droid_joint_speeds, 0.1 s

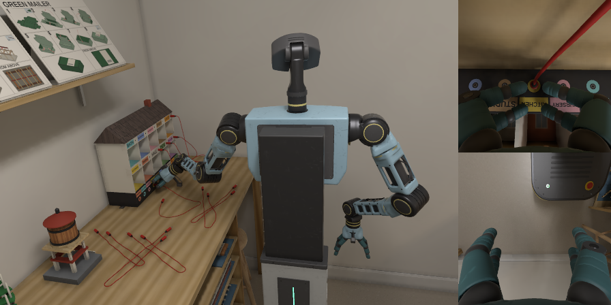R joints -6 32 -44 91 20 -64 -48, 265 -199 658, 0 0 -100, 0 100 0, 112, tips 19 -66 131, 19 66 131, -19 66 131, -19 -66 131. L joints 17 28 33 55 -38 -53 -21, 383 765 881, 0 83 -56, -100 0 0, 18, tips 19 17 109, 19 -17 109, -19 -17 109, -19 17 109. Torso joints 791. Base. Camera -1133 -125 1681, 89 28 -36, 27 -96 -8

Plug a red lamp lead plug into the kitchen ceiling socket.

[0.00, 0.00, 0.00, 0.00, 0.00, 0.00, 0.00, 0.00, 0.000, 0.000, 0.000, 0.000, 0.000, 0.000, 0.000, 0.000, 0.000, 0.000, 0.000, 0.000, -0.20, -0.25, 0.09, 0.72, 0.21, -0.43, -0.31, 0.84, 0.000, 0.000, 0.000, 0.000, 0.000, 0.000, 0.000, 0.000, 0.000, 0.000, 0.000, 0.000, 0.000, 0.000, 0.000, 0.00]
